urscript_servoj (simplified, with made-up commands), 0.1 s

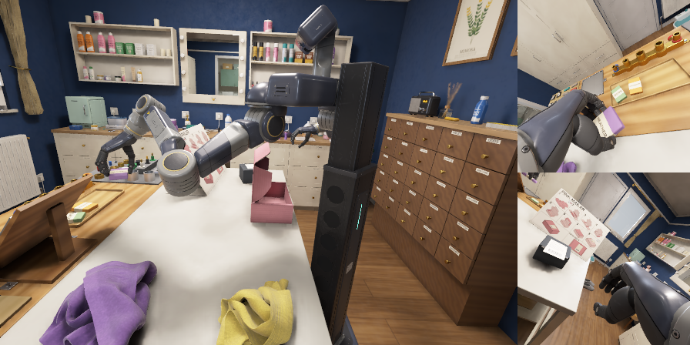R joints 96 43 -47 98 95 -94 -53, 391 -389 973, 32 27 -91, 69 59 42, 28, tips 15 26 124, 21 69 125, 4 68 125, -12 69 121, -28 71 109. L joints 83 70 -65 98 36 -99 59, 428 546 981, 0 2 -100, -43 -90 -2, 47, tips 15 -15 124, 21 -78 125, 4 -77 125, -13 -75 121, -27 -73 109. Torso joints 541. Base. Camera -436 759 1251, 67 -68 -32, -70 -71 5
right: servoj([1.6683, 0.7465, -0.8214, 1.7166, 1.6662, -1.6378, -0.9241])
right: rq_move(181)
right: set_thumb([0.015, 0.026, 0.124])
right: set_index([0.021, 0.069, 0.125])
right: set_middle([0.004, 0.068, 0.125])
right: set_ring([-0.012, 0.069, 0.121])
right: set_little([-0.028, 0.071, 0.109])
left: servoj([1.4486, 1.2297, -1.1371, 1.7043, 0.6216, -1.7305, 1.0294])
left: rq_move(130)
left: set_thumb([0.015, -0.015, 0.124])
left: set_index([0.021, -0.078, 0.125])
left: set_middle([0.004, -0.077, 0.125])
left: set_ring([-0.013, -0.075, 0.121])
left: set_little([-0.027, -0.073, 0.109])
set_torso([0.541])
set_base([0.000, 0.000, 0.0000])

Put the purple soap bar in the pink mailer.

right: servoj([1.6708, 0.7456, -0.8199, 1.7152, 1.6684, -1.6398, -0.9267])
right: set_index([0.021, 0.070, 0.125])
right: set_ring([-0.012, 0.068, 0.122])
left: servoj([1.4504, 1.2298, -1.1363, 1.7098, 0.6219, -1.7331, 1.0309])
left: rq_move(169)
left: set_thumb([0.015, -0.033, 0.121])
left: set_index([0.021, -0.068, 0.124])
left: set_middle([0.004, -0.071, 0.124])
left: set_ring([-0.013, -0.073, 0.122])
set_base([-0.027, -0.020, 0.0000])
